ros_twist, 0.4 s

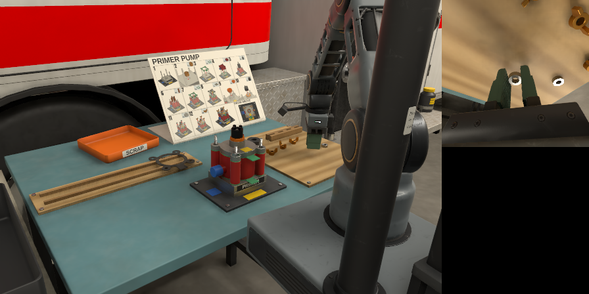R 440 -219 40, 1 -1 -100, 79 -62 1, 19. Base. Camera -316 539 466, 80 -46 -39, -49 -87 1

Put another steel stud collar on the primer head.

twist: {linear: {x: -0.059, y: 0.198, z: 0.101}, angular: {x: 0.00, y: 0.01, z: 0.00}}
gripper: {position: 0.000}
cmd_vel: {linear: {x: 0.000, y: 0.000}, angular: {z: 0.000}}
